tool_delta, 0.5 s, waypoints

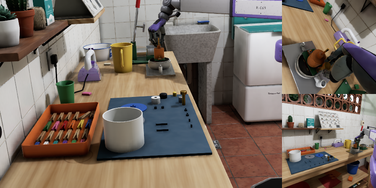R 74 366 1940, 6 100 3, -86 7 -50, 17, tips 15 31 122, 24 63 123, 6 63 123, -8 30 76, -18 32 68. Base. Camera 513, -2 32 95, 100 6 0

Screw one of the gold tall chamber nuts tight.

R500500500501503545485t502513496i499494498m500494498r500498493l502498492 B500500500
